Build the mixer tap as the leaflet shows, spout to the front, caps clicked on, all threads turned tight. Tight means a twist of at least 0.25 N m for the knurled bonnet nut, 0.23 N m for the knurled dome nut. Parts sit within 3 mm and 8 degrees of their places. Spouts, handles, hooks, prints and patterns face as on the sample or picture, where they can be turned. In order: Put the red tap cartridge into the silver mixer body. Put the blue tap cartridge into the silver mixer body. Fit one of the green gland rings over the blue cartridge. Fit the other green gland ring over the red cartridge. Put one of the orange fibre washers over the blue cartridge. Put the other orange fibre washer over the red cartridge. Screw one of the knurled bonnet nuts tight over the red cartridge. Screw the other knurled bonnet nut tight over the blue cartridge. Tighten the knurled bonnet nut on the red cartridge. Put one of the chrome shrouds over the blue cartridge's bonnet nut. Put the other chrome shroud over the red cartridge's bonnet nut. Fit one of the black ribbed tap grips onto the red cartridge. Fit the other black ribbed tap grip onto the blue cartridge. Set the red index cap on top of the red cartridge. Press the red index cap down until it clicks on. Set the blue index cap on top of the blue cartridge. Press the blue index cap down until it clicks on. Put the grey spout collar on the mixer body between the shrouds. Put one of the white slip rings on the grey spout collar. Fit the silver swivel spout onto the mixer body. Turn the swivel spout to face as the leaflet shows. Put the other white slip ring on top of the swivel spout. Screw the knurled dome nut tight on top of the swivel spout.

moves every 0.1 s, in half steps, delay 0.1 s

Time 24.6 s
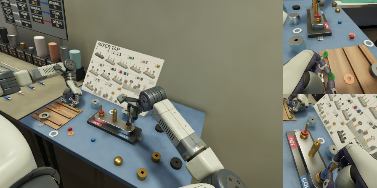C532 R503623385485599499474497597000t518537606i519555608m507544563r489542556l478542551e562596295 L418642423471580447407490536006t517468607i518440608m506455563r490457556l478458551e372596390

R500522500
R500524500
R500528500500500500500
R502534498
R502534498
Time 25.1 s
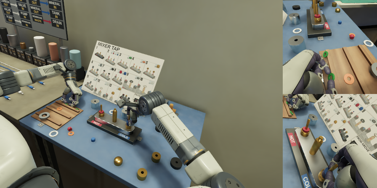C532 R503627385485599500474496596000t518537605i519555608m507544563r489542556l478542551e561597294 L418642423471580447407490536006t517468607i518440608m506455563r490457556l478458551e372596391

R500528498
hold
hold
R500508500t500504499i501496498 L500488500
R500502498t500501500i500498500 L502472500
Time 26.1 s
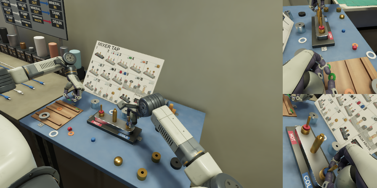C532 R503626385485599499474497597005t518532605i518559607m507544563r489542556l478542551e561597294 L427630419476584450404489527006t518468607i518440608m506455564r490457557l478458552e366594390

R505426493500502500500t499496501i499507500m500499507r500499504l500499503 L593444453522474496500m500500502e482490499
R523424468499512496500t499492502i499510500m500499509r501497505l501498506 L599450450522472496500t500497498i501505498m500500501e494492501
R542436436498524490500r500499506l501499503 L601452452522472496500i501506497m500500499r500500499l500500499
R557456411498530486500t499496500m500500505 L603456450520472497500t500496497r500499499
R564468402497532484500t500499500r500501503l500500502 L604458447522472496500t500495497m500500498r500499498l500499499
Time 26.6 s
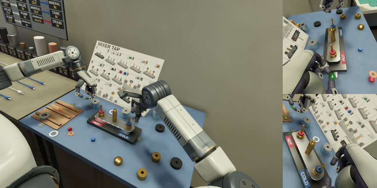C532 R510611375490600501487498599018t517524607i517570607m507543572r490540563l478540556e566588287 L451618408488592462401488503006t518468607i519440608m506456565r490458557l478459552e365592391

R563482406498532486500r500500502 L604464447522474496500l500499499
R556488415498530488500r500500502 L605468449522474496500m500499499
R545500433498522490500l500500502 L605470449522472496500
R532504452497514492500r500500501 L607472449522472496500e565478513
R518506475 L608478447522472496500e577476511
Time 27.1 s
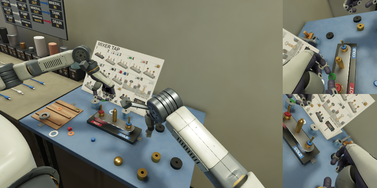C532 R523609356500600501508499600018t517524607i517570607m507543574r490540566l478540559e571583268 L477610397497598478403492479006t518468607i519440608m506455563r490457556l478458551e378588394

Rl501499501 L608484447522474496500e589476507
R500500500500500500500 L605494449520474497500e593484500
L594506455518476497500i501507497e588490495
L567520468514482498500e562498493
L541530479510490498500e535508494
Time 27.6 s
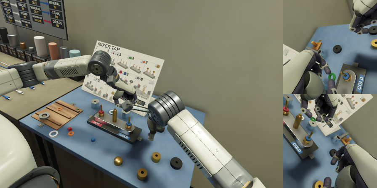C532 R524609355500600500509500600018t517524607i517570607m507543574r490540566l479539560e571583267 L500609386501600493408499460006t518468607i519440608m506455563r490457556l478458551e398584394

Re502494498 L517524491e513512496
hold
hold
R500502500
hold
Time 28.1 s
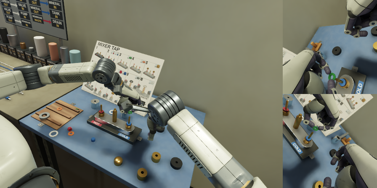C532 R523609355500600500508500600018t517524607i517570607m507543574r490540566l479539560e571582267 L502612385502600496409500458006t518468607i519440608m506455563r490457556l478458551e400586393

L500508502
L501524504
L501536504
L501536504
L500534502
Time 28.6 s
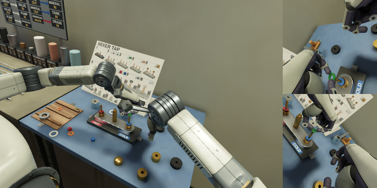C532 R523609355500600500508500600018t517524607i517570607m507543574r490540566l479539560e571582267 L503618386502600495409500458006t518468607i519440608m506455563r490457556l478458551e400589393

L500540500
L500544500
L500546500
L500536500
hold
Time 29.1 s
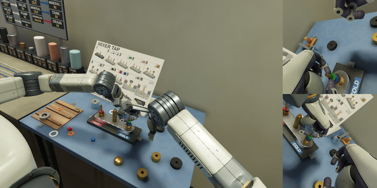C532 R523609355500600500508500600018t517524607i517570607m507543574r490540566l479539560e571582267 L503627386502600495409500458006t518468607i519440608m506455563r490457556l478458551e398594391

L500506500
hold
hold
L500500500t500497498i500503498
L500498500t500499500i500501500
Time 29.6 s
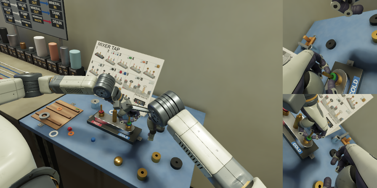C532 R523609355500600500508500600018t517524607i517570607m507543574r490540566l479539560e571582267 L503628386502600495409500458006t518468607i518440608m506455563r490457556l478458551e398594391

Lt500502500i500498500
L500496500t500505501i500496500
L500484500t499507501i499492500m500501503r500501502l500501501
R498500500 L500468500t500504500m500502506r500502504l500500503
R485500505 L500442500t500501499m500502508r500501503l500501503
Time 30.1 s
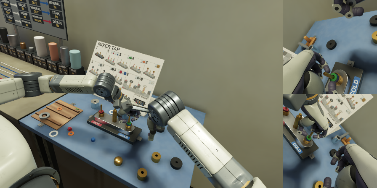C532 R523609355500600500509500600018t517524607i517570607m507543574r490540566l479539560e571582267 L503625386502600495409500458015t517474608i518433608m506456566r490458558l478459552e399593392

R467502508500502502500 L490426504498502500500m500501507r500501506l501502506e498458511
R438510517500506502500 L461426521490510502500i500500499m500500505e468460514
R413522523501510504500 L428442541482518503500r500501505l500500503e438468515
R391532529501512504500 L402464556474524504500r500500502l500500502e419488510
R385538530501514506500 L393480559473526507500r500500502
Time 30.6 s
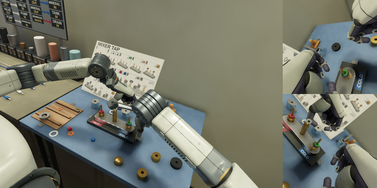C532 R508613359498600501514500599018t517524607i517570607m507543574r490540566l479539560e568587283 L491611391499599486406495468014t518474607i518432607m506457574r490460565l478460558e389586394

R385538530501514506500 L390496558473526507500r500500501
R385540528503514506500 L394506555475526506500
R385538530503516506500 L394514557475526506500
R384540531501516506500e413538609 L394520557473528507500l501500501
R384540531501514506500 L392530557473528507500m500500501
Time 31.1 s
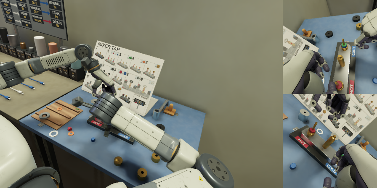C532 R480622366493600503527499596018t517524607i517570607m507543574r490540566l479539560e551598311 L465612404489593466402485491014t518474607i518432607m506457574r490460566l478461559e373588393

R385540530501514506500 L396536555475528506500
R385540528503514506500e398532579 L401546552475526506500
R385540528503514506500e402506576 L407554551475526506500
R391540527503514506500e406500565 L420568544475526506500
R401536527501514506500e409506550 L435576536479524506500
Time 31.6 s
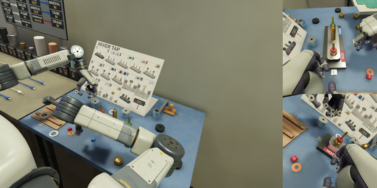C532 R452631373489599505538499593018t517524607i517570607m507543574r490540566l479539560e528602330 L441623416476583450403482516014t518474607i518432607m506457575r490460566l479461560e371591392

R422532520501510504500 L459572521485518505500
R447524513 L479560510490512504500
R473516507 L494536503
hold
hold
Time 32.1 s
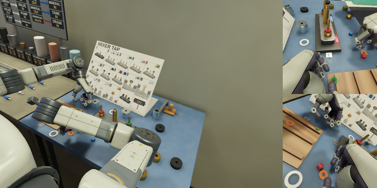C532 R440637376488599506542500591018t517524607i517570607m507543574r490540566l479539560e516605335 L435635418469578446405482527014t518474607i518432607m506457575r490460566l479461560e376595392

hold
hold
L500500500
R500508500 L498508498498500502500
R500524500500502502500 L497522492499502504500
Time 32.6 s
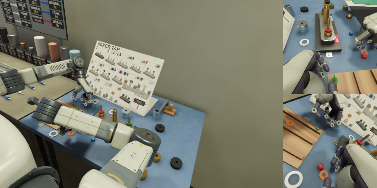C532 R440637376488599506542500591018t517524607i517570607m507543574r490540566l479539560e516605335 L435635418469578446405481527014t518474607i518432607m506457575r490460566l479461560e376595392

R500536500 L494536489497504509500
R500542502 L494540487497504509500
R500534500t500505499i500495500 L494534489497502507500t500495500i500505501
R500522500 L497520492
Rt500505500i500495500 Li500505500
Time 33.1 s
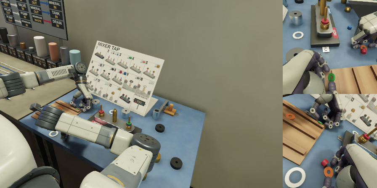C532 R440645376487599506542500591013t517527606i517566608m507543574r490540566l479539560e516609332 L433642416464576445407477529009t518470607i518436608m506457574r490460566l479461560e377598391

Ri501495500 Li501505500
Ri501495500 Lt500499500i501505500
Ri500498500 Li501505500
Rt500500499i500499499 Lt500500499i500502499m500500499l500500499
Rt500503498i500497498m500500498r500500497l500500498 Lt500497498i500503497m500500497r500500498l500500498
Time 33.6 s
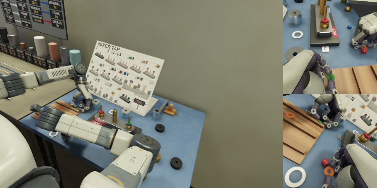C532 R440645376487599506543500591010t517528607i518563608m507543574r490540566l479539560e516610332 L434642416464576445407477529006t518470607i518440609m506457574r490460566l479461560e377598391

Rt501505497i501495497m500500497l501500497 Lr500500497l500500497
Rt501504498m500500497r500500497 L500498500i500503499m500500497
Rt500506497i501492497m500500497r500500497l501501497 L500484500i501504499m500500497r500500497l500500498
Rm500500497r500500497 L502468500502500500500m500500497r500500497l500500498
Rm500500497r500500497l500500498 L509448494510496496500m500500497l500499498e470478503
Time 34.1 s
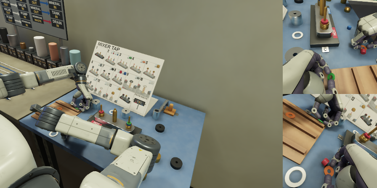C532 R440645376487599506543500591009t518529607i518563608m507543569r490540561l479540555e516610332 L434640416464576446407477529005t518468606i518439608m506457569r490460562l479460556e376597391

Rm500500497r500500497l500500498 L520436488519490491500
L537430481528484485500m500499498r500499499l500499499
Rm500500497r500501497l500501498 L550432473531484482500
L564436469533482482500i500505498
L569442466535482482500r500499499
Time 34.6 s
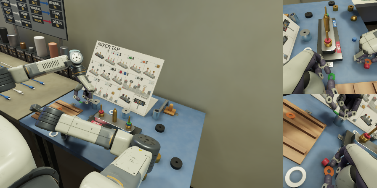C532 R440645376487599506542500591009t518529607i518563608m507543565r490541558l479541552e516610332 L443625412478589461403482514006t518468606i518439609m506456567r490459560l478459554e366593391

Rm500501498r500501499l500501499 L573448465535482482500l501500499
L573452463535482482500
L575458463533482482500e503486504
Rm500501499r499501499l500501499 L575464463531484482500
L564476469526488485500
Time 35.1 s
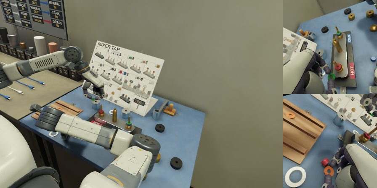C532 R440645376487599506542500591010t518529607i518563608m507544563r490542557l478542551e516609332 L462614404496599487400495496006t518468606i518439609m506456567r490458559l479459554e365590391

L547488478519492491500
L527496489509494494500
hold
hold
hold
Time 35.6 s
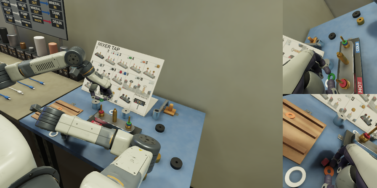C532 R440645376487599506543500591010t518529607i518563608m507545563r490542556l478542551e516609332 L469612401501600495400500491006t518468606i518439609m506456567r490458559l479459554e368590392

hold
L498514500
L498528500
L498534500
L500530500
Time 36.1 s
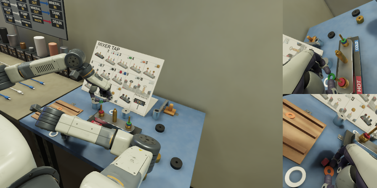C532 R440645376487599506543500591010t518529607i518563608m507545563r490542556l478542551e516609332 L468616401501600495400500491006t518468606i518439609m506456567r490458559l479459554e367592391

L500528500
L500528500
L500532500
L500538500
L500538500
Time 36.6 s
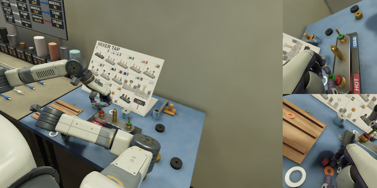C532 R440645376487599506543500591010t518529607i518563608m507545563r490542556l478542551e516609332 L468624401501600495400500491006t518468606i518439609m506456567r490458559l479459554e366595390

L500534500
L500522500
hold
hold
Lt500498499i501505497
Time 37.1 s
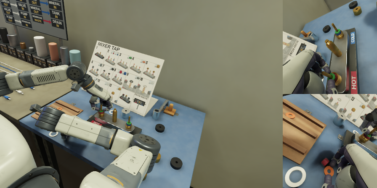C532 R440645376487599506543500591010t518529607i518563608m507545563r490542556l478542551e516609332 L468628401501600495400501491006t518468607i518440608m506456567r490458559l479459554e365597389

Li501506497m500500499r499500499
R503498495 Lt500499499i501503498
R508494486 L500500500t499500500i500500501m500500501r501500500
R520480484498498500500 Lt500502500i500498500m500500501r501500501
R531464493498494500500e534478498 Lt499505500i499495500
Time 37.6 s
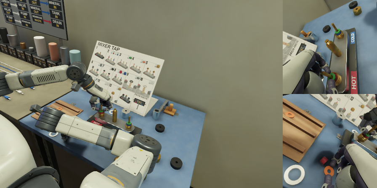C532 R442644374487599506542500591010t518529607i518563608m507545563r490542556l478542551e518609332 L468628401501600495400500491006t518469607i518439608m506456567r491458559l479459553e365597389

R547448504500488500500e554466493 L500490500t500506501i499492500m500500502r499500502l500500502
R561440512500484500500e569456486 L502476500t499503500i499494500m500501504l500500503
R577434513500480500500 L500452500m500501505r499500502
R588432515500476500500 L496430499i500500499m500500505r500500502
R594432516500476500500 L473430507496506501500t500503499i500498499r500500502l500500502
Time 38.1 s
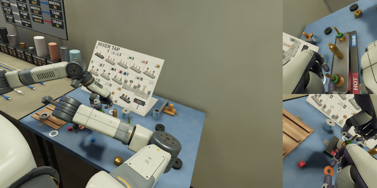C532 R457630376486599504529500596010t518529607i518563608m507545563r490542556l478542551e535599327 L468620401501600495400501491014t517474607i517432608m506457572r490458562l479459556e366594390

R596434518500476500500 L432454518490512502500r500500502e455472496
R598436517500476500500 L397490528484518503500m500500501r500500502e426484483
R598438517500474500500t499505498i502492496r500501500 L382514531482520501500l500501501
R600442517500474500500 L383534529482520501500r500501501
R607448518500476500500 L387542528482520503500r500501501
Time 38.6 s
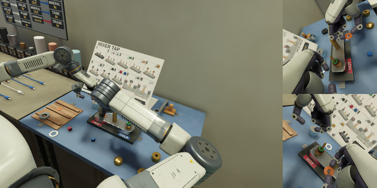C532 R481614381486599501509500600010t517529607i518563608m507545563r490543556l478542551e554589312 L446617406499599484400500505018t517477606i517430607m506456574r490459564l478460558e351591386

R605458518500476500500e549468434 L391548527482520503500r500501501l500501501
R600470517500478500500e540474440 L389550529482520503500r500501501
R582490514502482500500 L393552529484520503500l501500501
R554514509502488500500 L401552525484518503500r500500501
R529524505 L416548521486516502500
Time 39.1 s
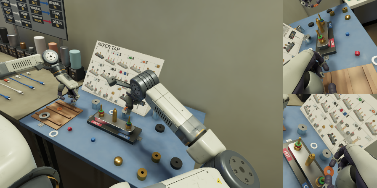C532 R502609384486599499492499600010t517529607i519563608m507545563r490543556l478542551e563585299 L420629412494595471402500521018t517477606i517430607m506456574r490460566l479461559e341593380

L438540515490512502500
R502506502 L463526510
L482514503
L496504501
R500500500500498500500
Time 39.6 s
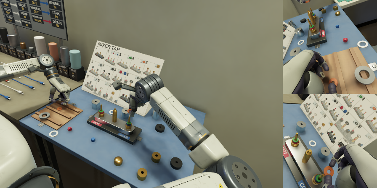C532 R503611385486599499492499600010t517529607i519563608m507545563r490543556l478542551e563586298 L411635414492594467403500526018t517477606i517430607m506456574r490460566l479461560e340594378

hold
R500500500
R500504498 L500502500
R500518498 L500516502
R498532498 L500532502498500502500
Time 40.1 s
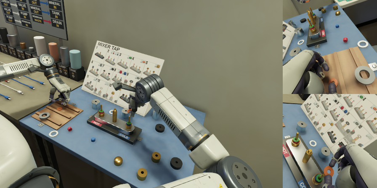C532 R503612384486599499491499600010t517529607i519563608m507545563r490543556l478542551e563587298 L411636414491594467403500526018t517477606i517430607m506456574r490460566l479461560e340595378

R498538498 L500542502
R500534500t501506497 L500540502t500495500i500505500
R500534500 L498528502
R500538500 L500514500
R500544500 Li500505500
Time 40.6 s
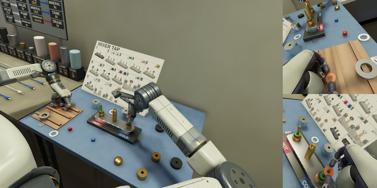C532 R503621384486599499491499600010t517529607i519563608m507545563r490543556l478542551e563591296 L411643414491594466403500526012t517472606i517434607m506456574r490460566l479461560e341597378

R500542500 Lt500499500
R500530498 Lt500498500i500505500
Lt500501500i500501500
Lt500498499i500502499m500500499r500500499l500500499
Lt501496498i501504497m500500497r500500497l500500497
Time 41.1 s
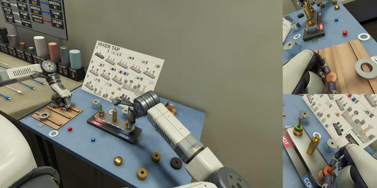C532 R503627384486599499491499600010t517529607i519563608m507545563r490543556l478542551e562594295 L411644414490594467403499526010t517472606i518438608m506456574r490460566l479461559e341598378

Lt501495498i501505497
Rt500503498i500496498 L500492500t500494498i501507497m500500497r500500497
R498498500t500499500i500499500 L500478500i501508497m500500497r500500497l501499498
R498496500t500498500i500502500 L510462496500498500500m500500497l501499498
Rt500495501i500504500 L529454491500490500500t500494497m500500497r500500497l501499498e497482505
